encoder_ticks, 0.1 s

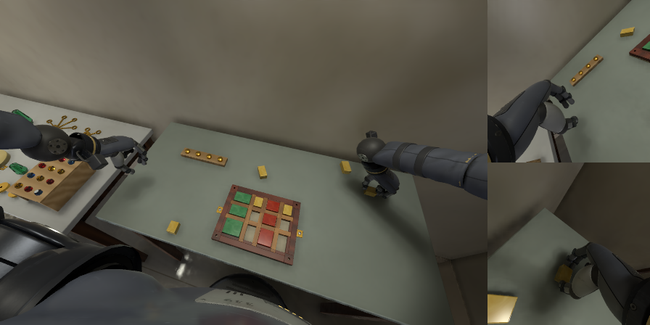R joints 85 31 -122 72 -108 83 -38, 577 -338 25, -1 0 -100, -6 -100 0, 31, tips 16 23 124, 23 68 125, 6 68 125, -10 40 64, -21 39 58. L joints -7 130 -45 128 117 10 -8, 358 437 164, 0 0 -100, -99 17 0, 25, tips 15 -27 125, 24 -67 125, 6 -67 125, -10 -40 66, -21 -39 60. Torso joints 781. Base. Camera 121 21 634, 58 17 -80, 28 -96 0
3014,2403,656,2864,814,2997,1621,31,16,23,124,23,68,125,6,68,125,-10,40,64,-21,39,58,1968,3533,1533,3504,3375,2159,1955,25,15,-27,125,24,-67,125,6,-67,125,-10,-40,66,-21,-39,60,781,0,0,2048

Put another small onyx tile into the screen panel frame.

3020,2406,657,2870,815,3002,1621,15,17,50,115,22,53,121,6,56,120,-10,40,61,-20,40,55,1969,3532,1532,3504,3374,2159,1955,25,15,-27,125,24,-68,125,6,-67,125,-10,-40,66,-21,-39,59,781,0,0,2048
